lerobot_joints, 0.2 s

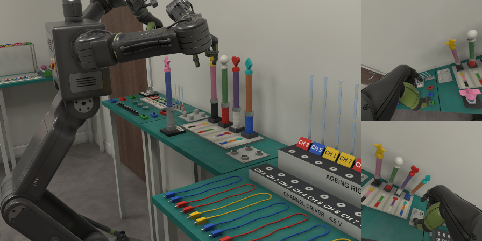R joints 99 44 -80 122 68 -92 79, 454 -126 1075, 0 3 -100, 100 -3 0, 32, tips 15 14 124, 15 79 125, 6 44 74, -10 41 66, -21 39 60. L joints 125 51 -94 133 86 -104 106, 376 206 1118, 0 0 -100, -87 -50 0, 28, tips 15 -17 125, 15 -77 126, 6 -44 74, -10 -40 66, -21 -39 60. Torso joints 413. Base. Camera -184 -1518 1352, 34 89 -31, 93 -37 -6
{"right_j1.pos": 99.3, "right_j2.pos": 43.5, "right_j3.pos": -80.0, "right_j4.pos": 122.1, "right_j5.pos": 67.9, "right_j6.pos": -92.1, "right_j7.pos": 78.7, "right_grip.pos": 33, "right_thumb_x.pos": 15.1, "right_thumb_y.pos": 14.4, "right_thumb_z.pos": 124.1, "right_index_x.pos": 15.5, "right_index_y.pos": 79.0, "right_index_z.pos": 125.0, "right_middle_x.pos": 5.9, "right_middle_y.pos": 44.0, "right_middle_z.pos": 73.9, "right_ring_x.pos": -9.9, "right_ring_y.pos": 40.7, "right_ring_z.pos": 65.6, "right_little_x.pos": -21.0, "right_little_y.pos": 39.0, "right_little_z.pos": 59.5, "left_j1.pos": 124.8, "left_j2.pos": 51.3, "left_j3.pos": -93.9, "left_j4.pos": 133.2, "left_j5.pos": 86.2, "left_j6.pos": -104.4, "left_j7.pos": 106.2, "left_grip.pos": 30, "left_thumb_x.pos": 15.1, "left_thumb_y.pos": -16.8, "left_thumb_z.pos": 124.5, "left_index_x.pos": 15.1, "left_index_y.pos": -76.8, "left_index_z.pos": 125.6, "left_middle_x.pos": 6.4, "left_middle_y.pos": -43.7, "left_middle_z.pos": 74.1, "left_ring_x.pos": -9.7, "left_ring_y.pos": -40.2, "left_ring_z.pos": 66.4, "left_little_x.pos": -21.5, "left_little_y.pos": -39.1, "left_little_z.pos": 59.6, "t1.pos": 413.0, "forward.pos": 0.0, "left.pos": 0.0, "turn_left.pos": 0.0}

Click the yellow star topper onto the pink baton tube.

{"right_j1.pos": 98.6, "right_j2.pos": 50.7, "right_j3.pos": -79.3, "right_j4.pos": 127.9, "right_j5.pos": 68.5, "right_j6.pos": -92.6, "right_j7.pos": 77.2, "right_grip.pos": 33, "right_thumb_x.pos": 15.1, "right_thumb_y.pos": 14.4, "right_thumb_z.pos": 124.1, "right_index_x.pos": 15.5, "right_index_y.pos": 79.1, "right_index_z.pos": 125.0, "right_middle_x.pos": 5.9, "right_middle_y.pos": 44.1, "right_middle_z.pos": 74.1, "right_ring_x.pos": -9.9, "right_ring_y.pos": 40.7, "right_ring_z.pos": 65.6, "right_little_x.pos": -21.6, "right_little_y.pos": 38.8, "right_little_z.pos": 59.6, "left_j1.pos": 124.7, "left_j2.pos": 51.3, "left_j3.pos": -93.9, "left_j4.pos": 133.1, "left_j5.pos": 86.2, "left_j6.pos": -104.4, "left_j7.pos": 106.2, "left_grip.pos": 30, "left_thumb_x.pos": 15.0, "left_thumb_y.pos": -16.7, "left_thumb_z.pos": 124.7, "left_index_x.pos": 15.1, "left_index_y.pos": -76.8, "left_index_z.pos": 125.6, "left_middle_x.pos": 6.4, "left_middle_y.pos": -43.7, "left_middle_z.pos": 74.2, "left_ring_x.pos": -10.4, "left_ring_y.pos": -40.4, "left_ring_z.pos": 66.2, "left_little_x.pos": -21.3, "left_little_y.pos": -39.1, "left_little_z.pos": 59.7, "t1.pos": 413.0, "forward.pos": 0.0, "left.pos": 0.0, "turn_left.pos": 0.0}
